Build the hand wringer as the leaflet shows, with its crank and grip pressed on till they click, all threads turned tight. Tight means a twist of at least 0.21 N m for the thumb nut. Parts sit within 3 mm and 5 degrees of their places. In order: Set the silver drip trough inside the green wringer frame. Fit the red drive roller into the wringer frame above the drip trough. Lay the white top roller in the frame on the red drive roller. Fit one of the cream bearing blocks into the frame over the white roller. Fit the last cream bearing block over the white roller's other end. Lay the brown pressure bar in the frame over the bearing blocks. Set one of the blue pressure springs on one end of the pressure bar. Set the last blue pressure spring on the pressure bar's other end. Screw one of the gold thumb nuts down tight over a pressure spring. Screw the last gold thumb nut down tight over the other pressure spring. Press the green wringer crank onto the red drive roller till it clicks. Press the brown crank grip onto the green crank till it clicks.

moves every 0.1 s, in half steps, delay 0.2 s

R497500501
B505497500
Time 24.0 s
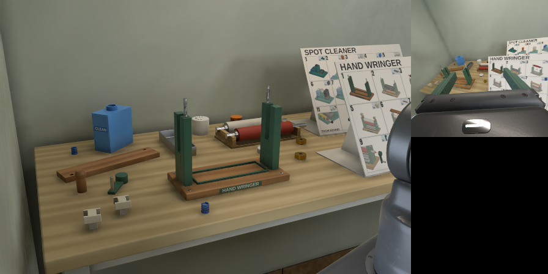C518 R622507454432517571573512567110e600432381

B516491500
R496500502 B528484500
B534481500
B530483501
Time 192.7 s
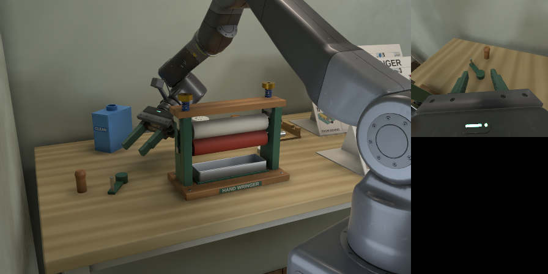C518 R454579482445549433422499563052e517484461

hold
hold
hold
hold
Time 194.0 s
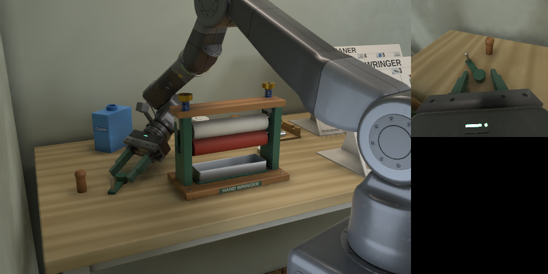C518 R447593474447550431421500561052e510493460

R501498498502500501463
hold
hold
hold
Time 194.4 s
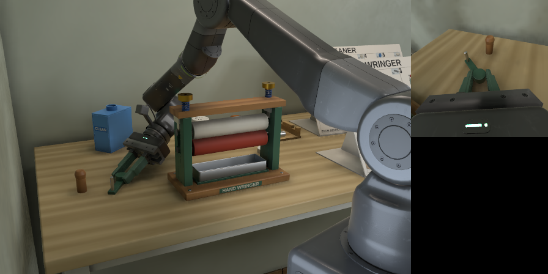C518 R447594474446550432422500562029e509493460

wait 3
R509476505503496502500
R520454514506492506500
R541452533514484515500
R563462550521476524500
R579468564525470528500
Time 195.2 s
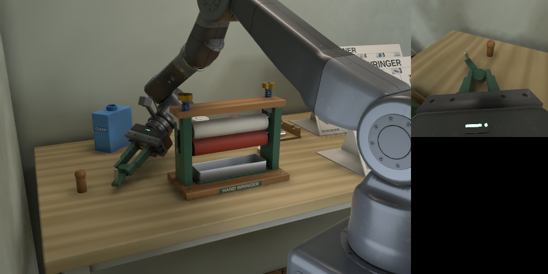C518 R450588476448551432419495558029e511490460

R586470570530466529500
R590470572533464531500
R590470572532462532500
R590472572530462531500
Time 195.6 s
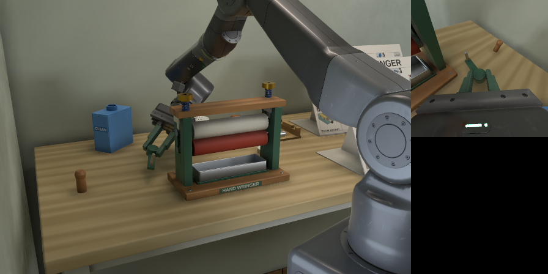C518 R465582489452554431412471538029e520487465

R590472572530464531500
R590470572532464532500
R590470572532464532500
R589472570532462532500
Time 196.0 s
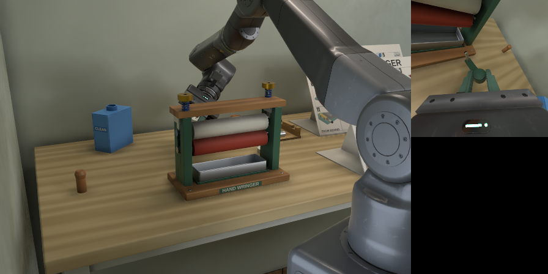C518 R487575507458560432419442500029e530488470

R592474565532460532500
R602478547535456536500
R610482526534452541500
R611488495534448541500
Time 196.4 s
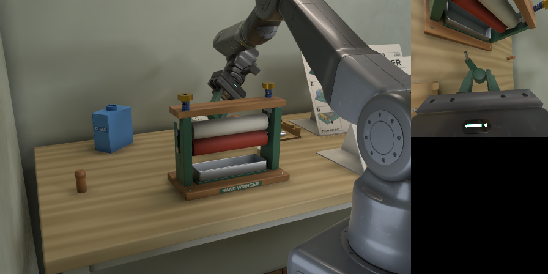C518 R507570522461566436441429462029e540490475

R608498465533446540500
R598506439528448535500
R587512421524452530500
R579514414522456526500
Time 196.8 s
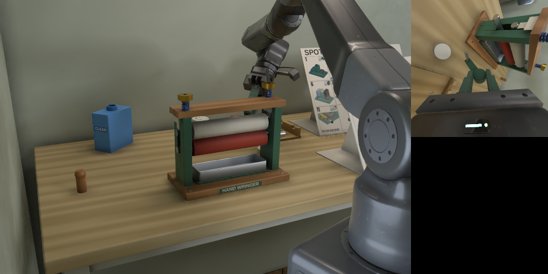C518 R531568520464570439484431430029e552483474

R575514414520458525500
R563514426518464522500
R547510439513470517500
R524506458508480509500
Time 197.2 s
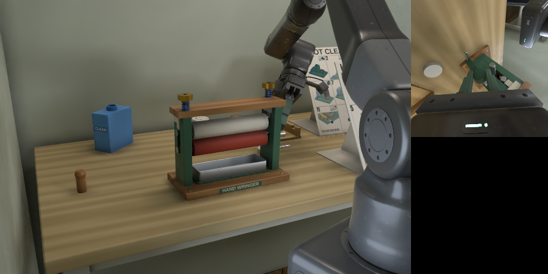C518 R548572502469573440521443420029e559470467

R505502475504490505500
R498500487
hold
hold
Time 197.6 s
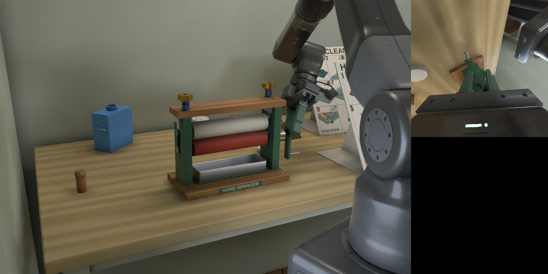C518 R553573495471575440534450421029e562465463

hold
hold
hold
R498498496
R496498495
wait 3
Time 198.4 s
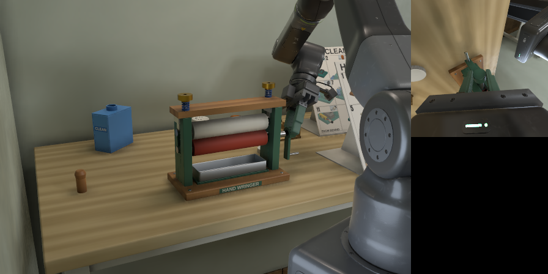C518 R552573494471575440535450421029e561464463

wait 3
R498498496
R493498496
R490498494
R492498493
R494498494
